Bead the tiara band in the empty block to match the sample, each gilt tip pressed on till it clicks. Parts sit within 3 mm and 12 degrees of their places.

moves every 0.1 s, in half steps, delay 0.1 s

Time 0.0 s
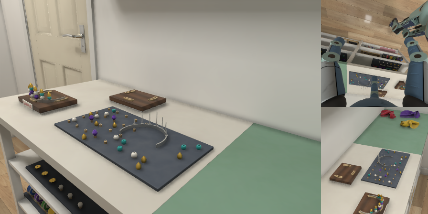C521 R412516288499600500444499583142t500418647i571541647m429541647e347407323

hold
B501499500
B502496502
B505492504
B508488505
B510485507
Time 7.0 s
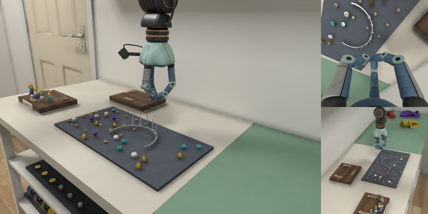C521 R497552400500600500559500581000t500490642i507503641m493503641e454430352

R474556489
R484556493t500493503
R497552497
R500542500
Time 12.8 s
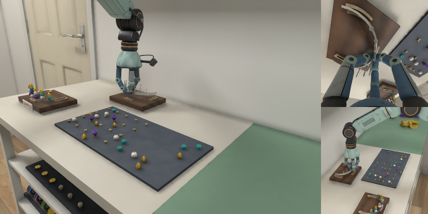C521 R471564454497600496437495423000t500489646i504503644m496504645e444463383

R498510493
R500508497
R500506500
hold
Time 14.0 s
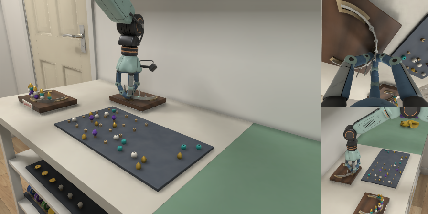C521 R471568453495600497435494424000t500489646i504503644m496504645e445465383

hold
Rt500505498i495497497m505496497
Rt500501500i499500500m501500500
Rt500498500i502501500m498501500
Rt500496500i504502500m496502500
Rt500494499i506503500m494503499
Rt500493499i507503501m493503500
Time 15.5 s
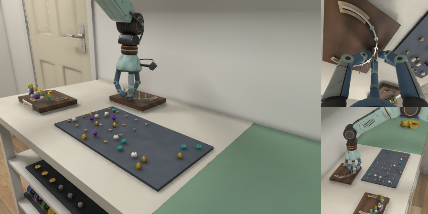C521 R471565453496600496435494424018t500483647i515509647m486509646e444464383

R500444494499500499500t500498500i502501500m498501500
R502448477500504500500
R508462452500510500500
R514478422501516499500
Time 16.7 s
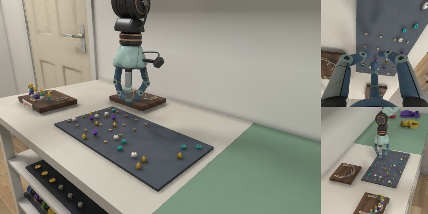C521 R480554401498600500412498452022t500481647i517510647m484509646e447427355

R520516384499524499500
R519520385499522499500
R518522392500520497500
R515524409500518497500
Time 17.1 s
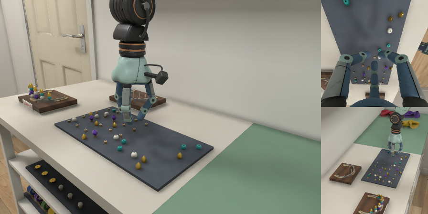C521 R484558376499600501405499468022t500481647i517510647m484510646e450422345

R511526430499514499500
R509528453497510500500
R505526474499506499500
R503514489499502499500
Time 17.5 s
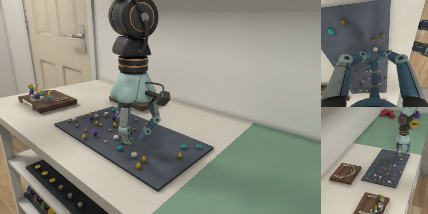C521 R487563363499600501403499477022t500481647i517510647m484510646e454422340

hold
R500500500
hold
R500502500
R499512501
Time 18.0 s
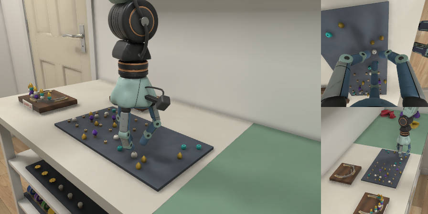C521 R487565362500600500403500477022t500481647i517510647m484510646e455423340

R497522503
R499526504
R500526503
R500522500
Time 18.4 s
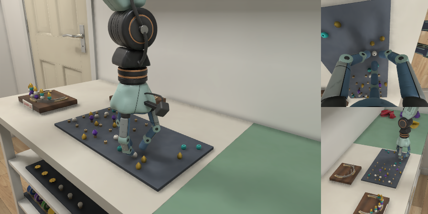C521 R486569362500600500403500477022t500481647i517510647m484510646e458426342

R500516500
R500512500
R500506500
R500504500
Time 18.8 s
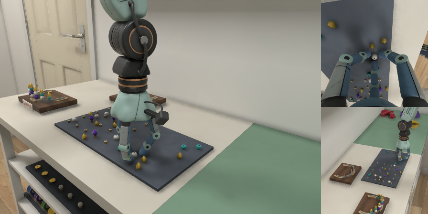C521 R486572362500600500403500477022t500481647i517510646m484510646e460428344

hold
Rt500505500i496498500m504498500
hold
Rt500505500i496497500m504498500
Rt500505500i496497500m504498500
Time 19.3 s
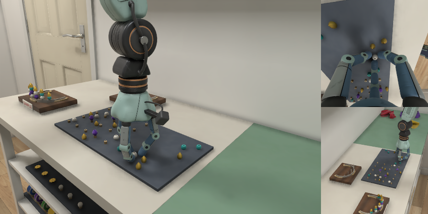C521 R487572362500600500403500477015t500485647i514508646m487508646e460428344

Rt500505500m504498500
Rt500505500i496498500m504497500
Rt500503498i497498498m503498498
Rt500505497i493496496m507496496
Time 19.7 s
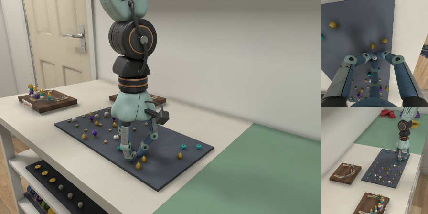C521 R487572362500600500403500477010t500487648i512507647m489507647e460428344

hold
hold
R499490499
R497474503
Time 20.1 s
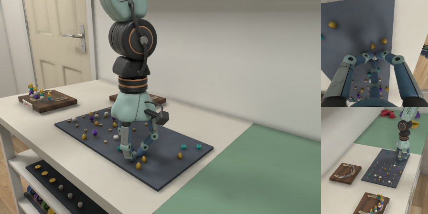C521 R486572362500600500403500477009t500488647i511506646m489507646e460428344

R496460521500496500500
R491454544500492500500
R487456574500488500500
R485462594500486500500
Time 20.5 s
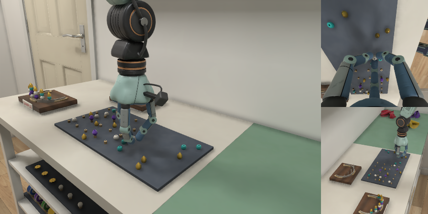C521 R485563369500600500404500474009t500488647i511506646m489507646e454424343

R482468608499482501500
R481472612501480501500i494497497
R480478614501482501500
R481480615500482500500
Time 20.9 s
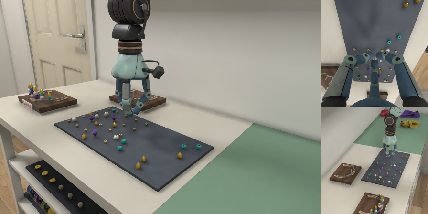C521 R481557393500600500408500461009t500488647i511506646m489507646e448424350

R481484618500480500500
R481486618501480501500
R483488616501482501500
R481488618503482500500
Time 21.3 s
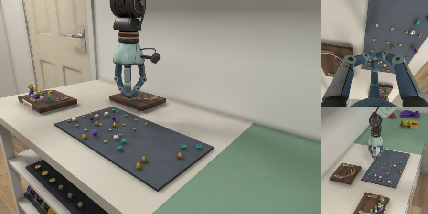C521 R477553419500600499415499448009t500488647i511506646m489507646e445431360

R481492615503480500500
R481498606503482500500
R485502594503486500500
R487504577500488500500
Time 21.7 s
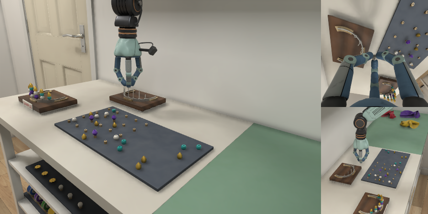C521 R473552443500600500423500437009t500488647i511506646m489507646e443443372

R493508554500490500500
R496510533503494500500
R498506517
R499502504
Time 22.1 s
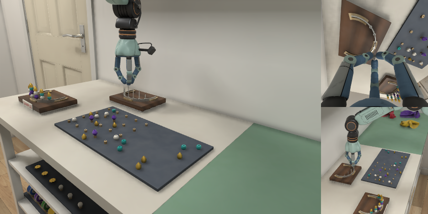C521 R471553453500600500427500432009t500488647i511506646m489507646e442454379

hold
hold
hold
R500502500
R500504500
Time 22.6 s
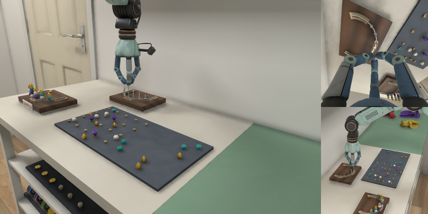C521 R471553454500600500427500432009t500488647i511506646m489507646e442454379

R499508499
R499510499
R500512500
R500512500i494498497m506496496
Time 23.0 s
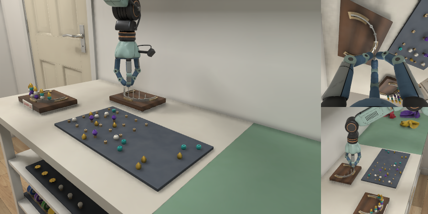C521 R471555453500600500427500432009t500488647i511506646m489507646e442455380

R500512500
R500512500
R500512500
R500512500
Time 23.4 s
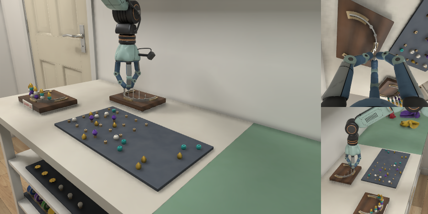C521 R471558453500600500427500432009t500488647i511507646m489506646e442456380

R500512500
R500510500
R500510500
R500512500
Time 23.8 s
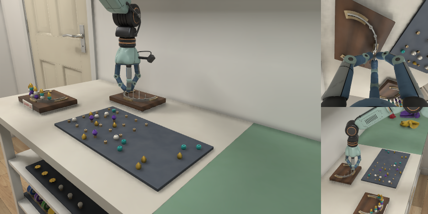C521 R471560453500600500427500432009t500488647i511507646m489506646e443458381

R500512500
R500510500
R500510500
R500512500
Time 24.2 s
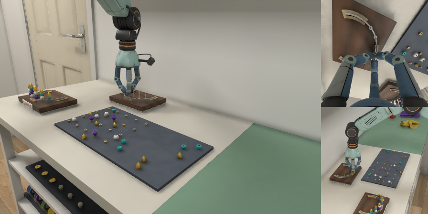C521 R471563453500600500427500432009t500488647i511507646m489506646e443459381

R500512500
R500510500t500504498i496498498m505498498
Rt500501499i498499499m502499499
R500502500t500499500i501501500m499500500
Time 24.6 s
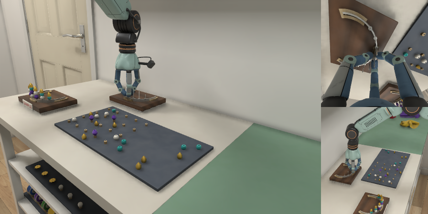C521 R471565453500600500427500432009t500488646i511507646m489507646e443460382

Rt500497500i503502500m497501500
Rt500496500i503502500m497502500
hold
Rt500497500i502501500
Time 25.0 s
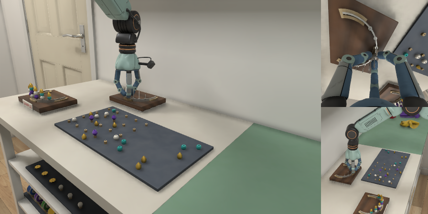C521 R471565453500600500427500432016t500484647i514508646m486508646e443460382

hold
Rm499500500
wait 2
R500484500
R500466500t500499500i502501500m499501500
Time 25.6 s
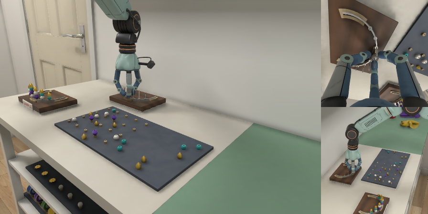C521 R471565453500600500427500432020t500482647i515509646m484509646e443460382

R500450500
R498446493t500499500m499501500
R495458462500508500500
R490476427500518500500
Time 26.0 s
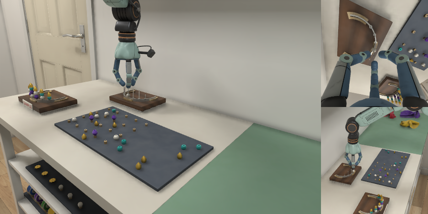C521 R471554452500600501426500433022t500481647i517510646m484509646e442454380

R488494403499526501500
R485508389499528501500
R484520387499528501500
R485528394497526500500
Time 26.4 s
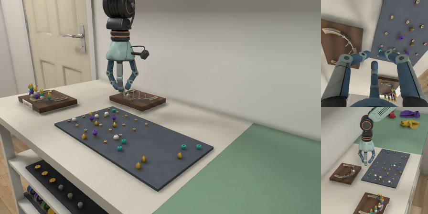C521 R468554431500600501415500448023t500481647i517510646m483510646e441438369

R488536411497522500500
R490538432499518501500
R495536459500510500500
R498530479499504499500
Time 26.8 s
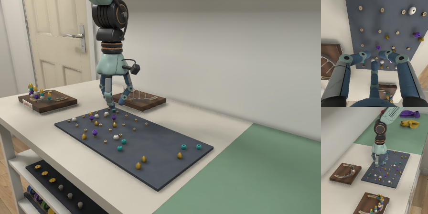C521 R466562413500600501408500462023t500481647i517510646m483510646e442431363

R498518493
hold
hold
hold
R501508499
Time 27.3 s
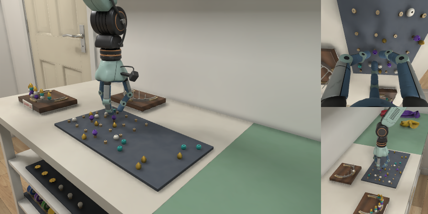C521 R465565411500600500407500462023t500481647i517510646m483510646e442432363

R501518499
R501522499
R500522500
R500516500
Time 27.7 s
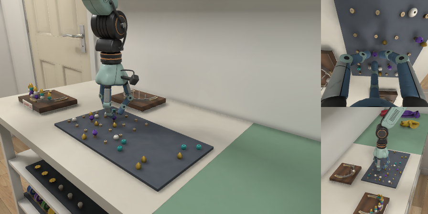C521 R466568411500600500407500462023t500481647i517510646m483510646e443434365

R500512500
R500510500
hold
R500502500
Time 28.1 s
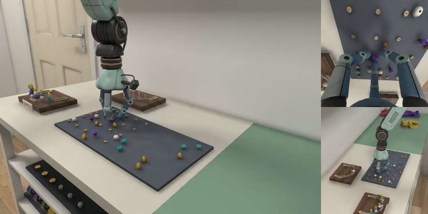C521 R466571411500600500407500462023t500481647i517510646m483510646e444436366

Rt500505500i497498500m504498500
hold
Rt500505500i497497500m504498500
Rt500505500i496497500m504498500
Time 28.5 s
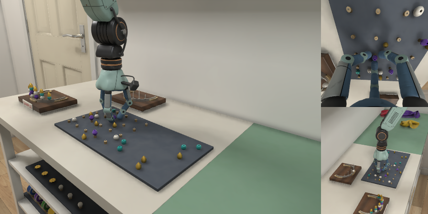C521 R466571411500600500407500462016t500485647i515509646m486508646e444436366

Rt500505500m504498500
Rt500505500i496498500m504497500
Rt500502498i497498498m503498498
Rt500505496i493496495m507496495
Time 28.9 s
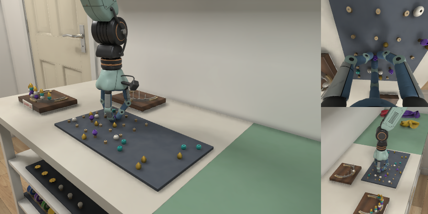C521 R466571411500600500407500462011t500488647i513507647m488507647e444436366

hold
Rt500505498i493497497m506496497
hold
hold
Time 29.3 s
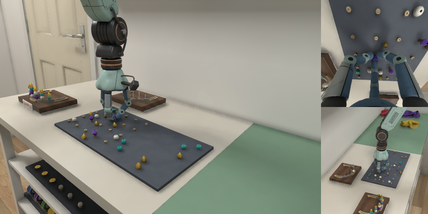C521 R466571411500600500407500462010t500488646i512507646m489507646e444436366

R500488500i494496497
R500472503
R499458516
R501450534
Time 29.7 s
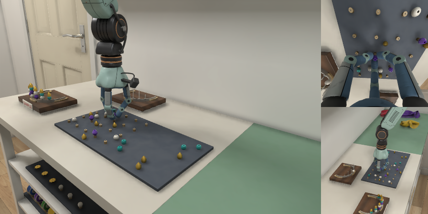C521 R466568411500600500407500462010t500488646i512507646m489506646e443434365

R503450561
R505454588
R505464602
R504470609
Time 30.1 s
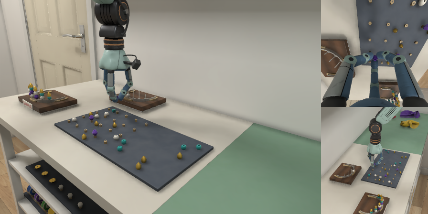C521 R466558424501600500407500462010t500488646i512507646m489506646e441434366

R504478612
R505488605501502501500
R505498590
R503508572
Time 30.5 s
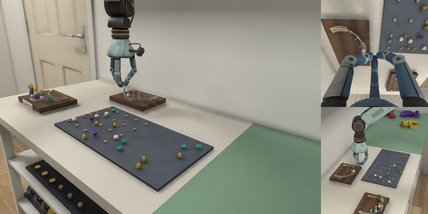C521 R467553447500600499407500463010t500488646i513507646m489506646e440447376

R504518542
R502524518
R500516506
hold
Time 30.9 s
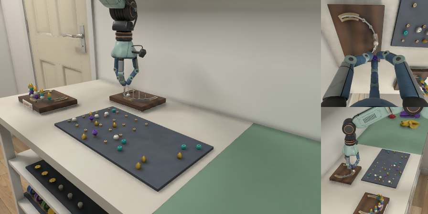C521 R468556458500600499407499463010t500488646i513507646m489506646e441459382

hold
hold
hold
R500504500
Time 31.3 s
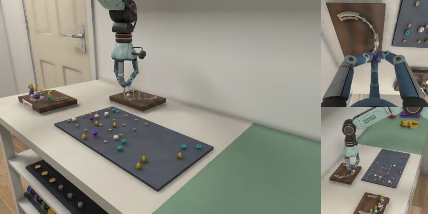C521 R467557458500600500407500463010t500488646i513507646m489506646e440459383

R500506500
R500510500
R501510501
R501512501
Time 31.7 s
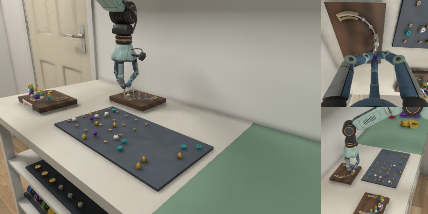C521 R467558458500600500407500463010t500488646i513507646m489506646e441460383

R500512500
R499512499
R499512499
R500510500
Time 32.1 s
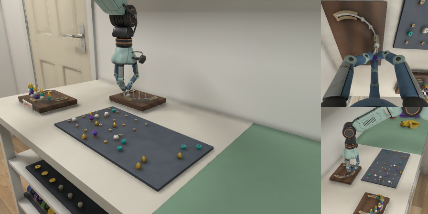C521 R467561458500600500407500463010t500488646i513507646m489506646e441461383

R500510500
R500510500
R500512500
R500512503
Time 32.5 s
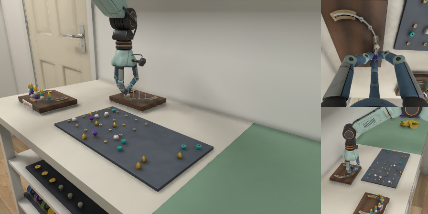C521 R467563458500600500407500463010t500488646i513507646m489506646e441463384

R500512500
R500512500
R500508500t500502499i496498499m503499499
Rt500501500i499500500m501500500
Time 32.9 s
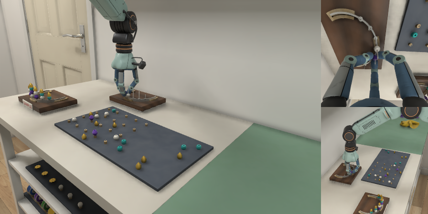C521 R467566458500600500407500463010t500488646i513507646m489506646e441464384

Rt500498500i502501500m498501500
Rt500496500i504502500m496502500
Ri503502499
Rt500496500
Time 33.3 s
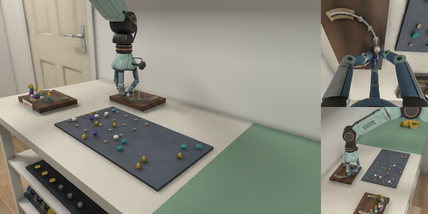C521 R467566458500600500407500463016t500485647i515508647m487508647e441465384

Ri499500500
Ri499500501m499500500
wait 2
R500486500
R500468500
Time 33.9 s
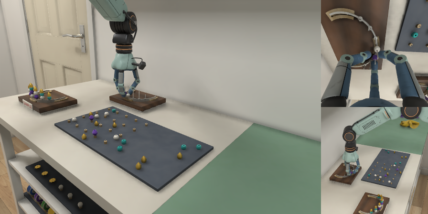C521 R467566458500600500407500463019t500482647i515509647m485509647e441465384

R500452500
R497444494t500498500i502501500m498501500
R488452472500506500500
R479468444500512500500
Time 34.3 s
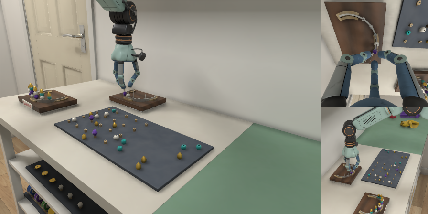C521 R467557458500600500407500463020t500482647i516509647m484509647e440459382

R470486419500516500500
R463498400499520501500
R458508393499524501500
R460516392499524501500
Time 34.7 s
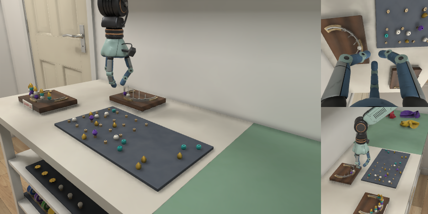C521 R461553441500600501403500474023t500480647i517510647m483510647e437440373

R460522395499522501500
R463528403497520500500
R469532420497518500500
R476534438499514501500
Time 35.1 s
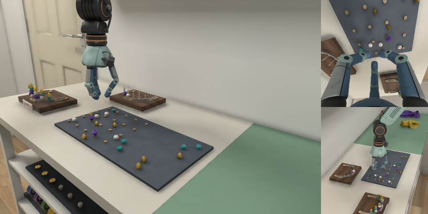C521 R452557419500600501400500491024t500480647i517510647m483510647e434428363

R487532462499508501500
R494528480
R498516493
hold
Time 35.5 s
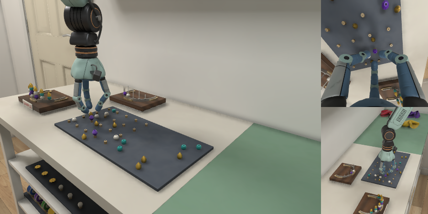C521 R449564409500600500400500498024t500480647i517510647m483510647e435428363

hold
R499510501
R499520501
R500522500
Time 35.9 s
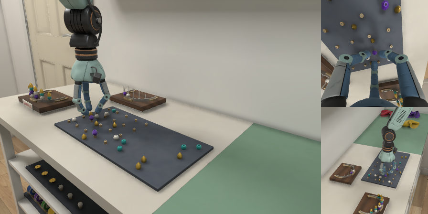C521 R449565409500600500400500498024t500480647i517510647m483510647e435429364

R501520501
R500518500
R500514500
R500508500
